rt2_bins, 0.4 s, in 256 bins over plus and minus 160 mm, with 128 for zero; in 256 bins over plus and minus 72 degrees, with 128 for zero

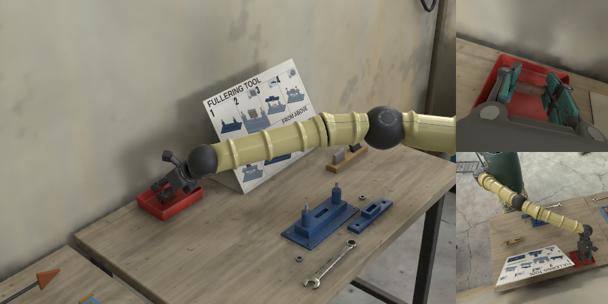R 1108 196 51, 72 -19 -67, -25 -97 0, 49. Base. Camera 223 1330 988, 44 -74 -50, -87 -48 -5

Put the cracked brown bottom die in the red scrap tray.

0 128 128 127 128 128 128 101 128 128 128
